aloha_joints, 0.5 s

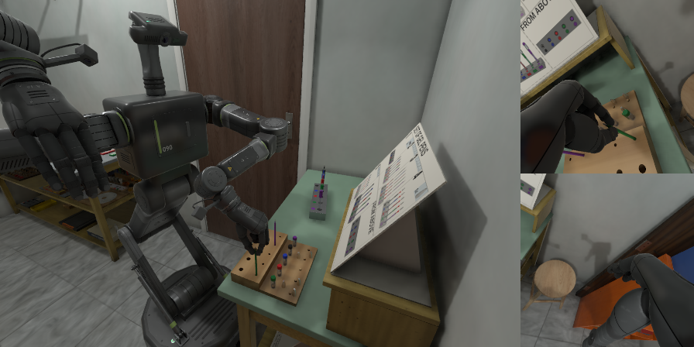R joints 109 79 -62 118 -90 99 -142, 370 -363 436, 0 0 -100, 100 0 0, 96, tips 15 -12 123, 21 106 124, 4 106 125, -13 107 122, -28 104 102. L joints 84 -1 -100 90 43 -98 114, 470 -75 124, 8 3 -100, -93 -36 -8, 0, tips 15 -39 124, 16 -55 125, 6 -43 73, -10 -40 65, -21 -39 58. Torso joints 296. Base. Camera 797 -464 589, -56 72 -42, 79 61 -2
[1.461, -0.022, -1.740, 1.564, 0.757, -1.710, 1.993, 0.00, 0.015, -0.039, 0.124, 0.016, -0.055, 0.125, 0.006, -0.043, 0.073, -0.010, -0.040, 0.065, -0.021, -0.039, 0.058, 1.896, 1.383, -1.083, 2.054, -1.564, 1.722, -2.486, 1.00, 0.015, -0.012, 0.123, 0.021, 0.106, 0.124, 0.004, 0.106, 0.125, -0.013, 0.107, 0.122, -0.028, 0.104, 0.102, 0.296, 0.000, 0.000, 0.000]

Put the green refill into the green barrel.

[1.516, -0.008, -1.672, 1.604, 0.805, -1.769, 1.959, 0.01, 0.016, -0.044, 0.123, 0.017, -0.052, 0.124, 0.006, -0.043, 0.067, -0.010, -0.040, 0.059, -0.020, -0.040, 0.054, 1.896, 1.384, -1.083, 2.054, -1.564, 1.722, -2.486, 1.00, 0.015, -0.012, 0.123, 0.021, 0.106, 0.124, 0.004, 0.106, 0.125, -0.013, 0.107, 0.122, -0.028, 0.104, 0.102, 0.296, 0.000, 0.000, 0.000]
